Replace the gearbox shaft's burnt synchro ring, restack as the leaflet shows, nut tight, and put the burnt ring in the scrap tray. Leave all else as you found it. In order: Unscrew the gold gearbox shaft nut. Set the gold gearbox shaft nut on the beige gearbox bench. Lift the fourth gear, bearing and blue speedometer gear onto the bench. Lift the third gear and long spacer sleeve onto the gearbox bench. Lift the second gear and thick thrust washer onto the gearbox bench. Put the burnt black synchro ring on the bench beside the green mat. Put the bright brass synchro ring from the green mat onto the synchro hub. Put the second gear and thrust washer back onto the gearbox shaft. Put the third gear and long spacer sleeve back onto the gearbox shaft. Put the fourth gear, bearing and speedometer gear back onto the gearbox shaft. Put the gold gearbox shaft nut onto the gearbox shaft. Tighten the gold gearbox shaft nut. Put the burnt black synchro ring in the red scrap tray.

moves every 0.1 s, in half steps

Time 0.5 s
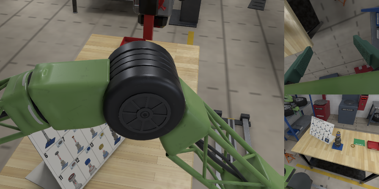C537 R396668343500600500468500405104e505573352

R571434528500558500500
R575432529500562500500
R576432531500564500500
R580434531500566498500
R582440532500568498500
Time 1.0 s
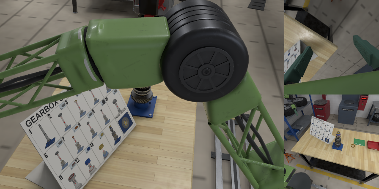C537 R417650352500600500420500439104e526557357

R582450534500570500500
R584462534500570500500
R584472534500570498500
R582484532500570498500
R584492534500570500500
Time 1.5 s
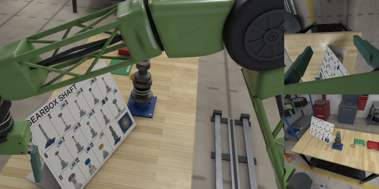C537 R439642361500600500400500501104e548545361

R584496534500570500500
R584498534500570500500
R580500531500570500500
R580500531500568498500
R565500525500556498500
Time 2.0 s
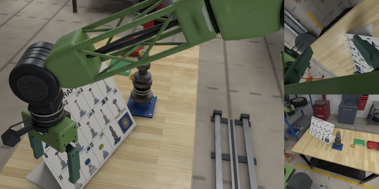C537 R461642369500600500420500560104e567537364

R548500519500540500500
R527500512500522500500
hold
hold
hold
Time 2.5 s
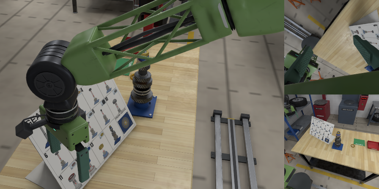C537 R466642371500600500430500571104e573535365

hold
B500497500
B500489500
B500477500
B500465500
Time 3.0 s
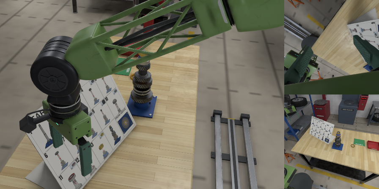C537 R467642378500600500429500571104e574535370

B500455500
B500448500
B500443500
B500439500
B500438500
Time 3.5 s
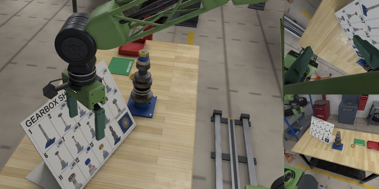C537 R472642407500600500429500571104e578535397

B500439500
B500443500
B500449500
B500457500
R500500498 B500466500
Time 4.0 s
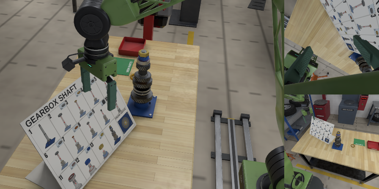C537 R476642435500600500429500571104e583535426

B500477500
B500488500
B500497496
B500501486
B500501471
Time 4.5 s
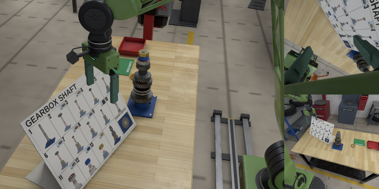C537 R477642443500600500431500573104e584535434

B500500457
B500499445
B500499436
B500499429
B500500426
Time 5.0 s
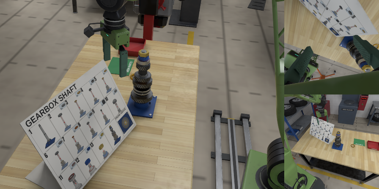C537 R483642477500600500447500585104e586535447

B500500426
B500500429
B500500436
B500500445
B500500455
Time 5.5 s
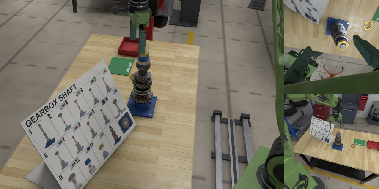C537 R502642518500600500472500596104e593535461

B500500468
B500500483
hold
hold
hold
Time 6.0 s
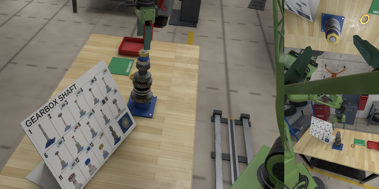C537 R506642525500600500476500597104e595535464

hold
hold
R502508500500512500460
R502516502500524500460
R503524505500538500460
R503534505500548500463
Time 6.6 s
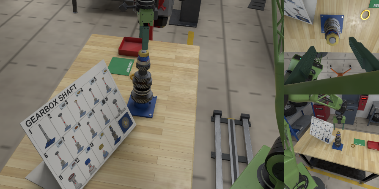C537 R507645525500600500492500600076e594535465

R504544503500540500500
R502550502500526500500
R502548500500514500500
R502540500
R500522500
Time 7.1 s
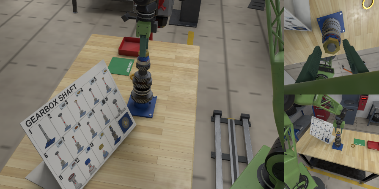C537 R507656526500600500515500599052e590537468

hold
hold
R500500500500500500460
R500500500500500500460
R500500500500500500460
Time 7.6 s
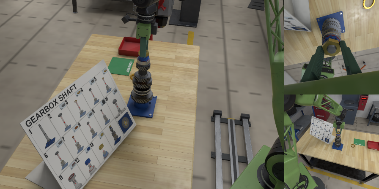C537 R507658526500600500515500599036e590537468

R500500500500500500461
hold
hold
R500500500500494500500
R500500500500466500500
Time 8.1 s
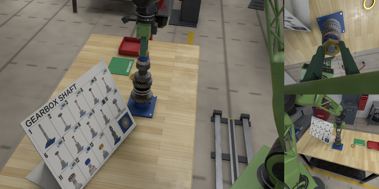C537 R507658526500600500511500599035e590537468

R500500500500432500500
R500500500500416500500
R500500500500414500500
R500500500500416500500
R500500500500418500500
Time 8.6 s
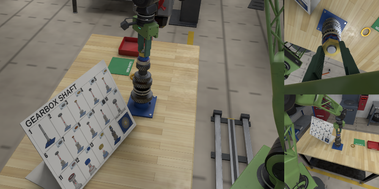C537 R507658526500600500440500580035e590537468

R500500500500418500500
R500500500500416500500
R500500500500416500500
R500500500500416500500
R500500500500418500500
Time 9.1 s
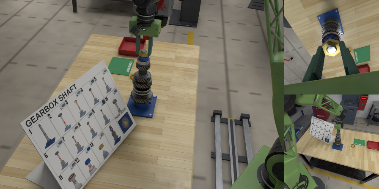C537 R507658526500600500403500522035e590537469

R500500500500418500500
R500500500500416500500
R500500500500416500500
R500500500500418500500
R500500500500418500500
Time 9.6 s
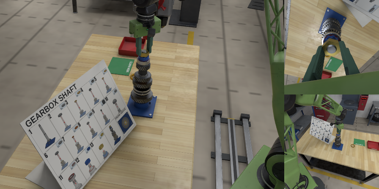C537 R507658526500600500414500448035e590537469

R500500500500416500500
R500500500500416500500
R500500500500416500500
R500500500500418500500
R500500500500418500500
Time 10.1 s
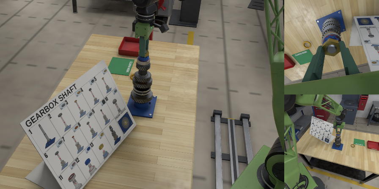C537 R507657526500600500475500403035e590537469

R500500500500416500500
R500500500500416500500
R500500500500418500500
R500500500500418500500
R500500500500416500500
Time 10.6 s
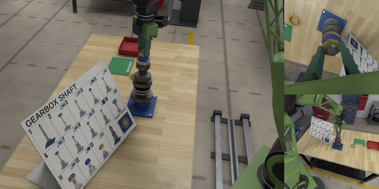C537 R507657526500600500556500417035e590537469

R500500500500416500500
R500500500500416500500
R500500500500418500500
R500500500500418500500
R500500500500416500500
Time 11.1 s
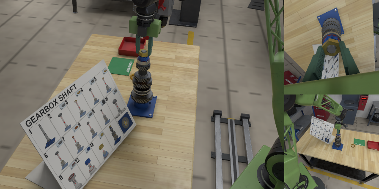C537 R507657526500600500596500473035e590537468

R500500500500416500500
R500500500500418500500
R500500500500428500500
R500500500500458500500
R500500500500486500500
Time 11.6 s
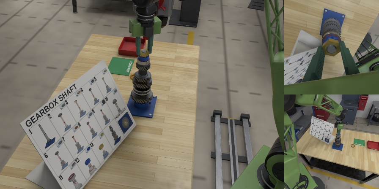C537 R507657526500600500593500537035e590537468

hold
hold
R500500500500500500514
hold
hold
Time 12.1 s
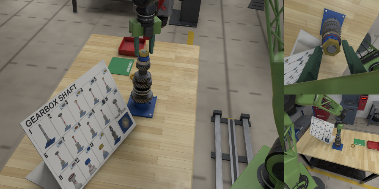C537 R507657526500600500593500537049e590537468

hold
R500500500500510500500
R500500500500542500500
R500500500500570500500
R500500500500580500500
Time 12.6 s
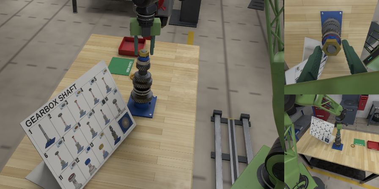C537 R507657526500600500600500510049e590537468

R500500500500582500500
R500500500500584500500
R500500500500584500500
R500500500500582500500
R500500500500582500500
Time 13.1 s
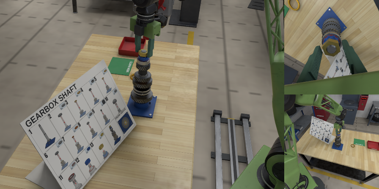C537 R507657526500600500573500432049e590537468

R500500500500584500500
R500500500500584500500
R500500500500582500500
R500500500500582500500
R500500500500582500500
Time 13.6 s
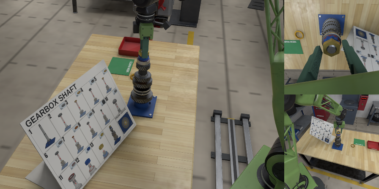C537 R507657526500600500512500401049e590537468

R500500500500584500500
R500500500500584500500
R500500500500582500500
R500500500500582500500
R500500500500582500500
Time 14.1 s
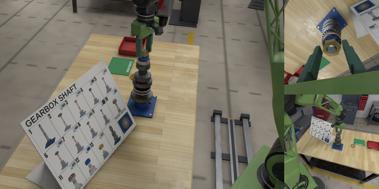C537 R507657526500600500439500420049e590537468

R500500500500584500500
R500500500500584500500
R500500500500582500500
R500500500500582500500
R500500500500584500500
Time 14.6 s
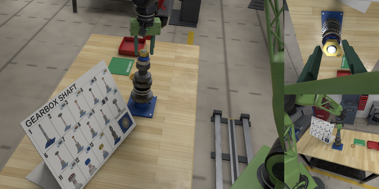C537 R507657526500600500400500493049e590537468

R500500500500584500500
R500500500500582500500
R500500500500582500500
R500500500500582500500
R500500500500584500500
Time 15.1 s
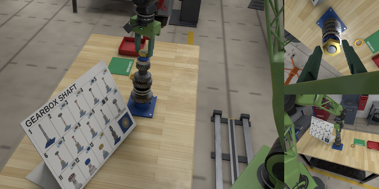C537 R507657526500600500419500559049e590537469

R500500500500584500500
R500500500500582500500
R500500500500582500500
R500500500500582500500
R500500500502584500500
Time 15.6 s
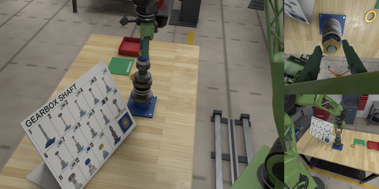C537 R507657526500600500491500600049e590537469

R500500500502568500500
R500500500500534500500
hold
hold
R500498500500500500500
